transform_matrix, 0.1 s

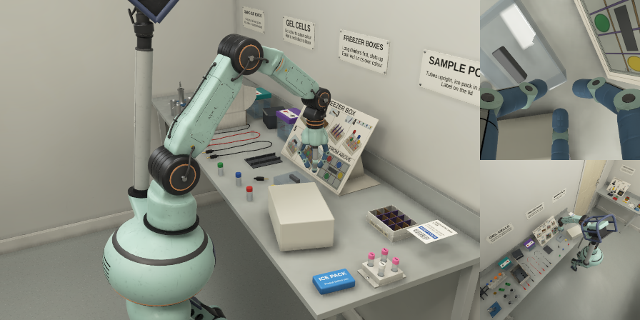R 489 90 110, 0 -1 -100, 54 -84 1, 31, tips 0 -23 146, 20 12 146, -20 12 147. Base. Camera -263 -1127 813, 33 84 -43, 93 -38 -4
matrix: 0.841 0.541 -0.003 0.489 0.541 -0.841 -0.013 0.090 -0.009 0.009 -1.000 0.110; gripper: 0.031; thumb: 0.000 -0.023 0.146; index: 0.020 0.012 0.146; middle: -0.020 0.012 0.147
base: 0.000 0.000 0.000

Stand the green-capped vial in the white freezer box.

matrix: 0.779 0.628 -0.007 0.460 0.627 -0.779 -0.011 0.135 -0.012 0.004 -1.000 0.110; index: 0.020 0.012 0.147
